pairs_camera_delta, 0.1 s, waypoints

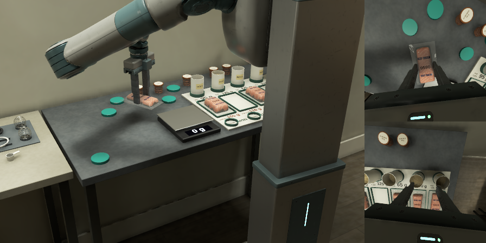R 374 -306 1903, 1 88 47, 92 -20 35, 75. L -154 -91 1612, 1 88 48, 53 -41 74, 49. Base. Camera 761, -1 -88 -47

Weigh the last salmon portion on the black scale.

R: position x=-1 y=+0 z=+0 rotation rx=+0.1 ry=-0.3 rz=+0.2 | L: position x=+86 y=+13 z=-23 rotation rx=-0.4 ry=+16.8 rz=+9.0 grip=-19 | base forward=+0 left=+0 turn_left=+0.0
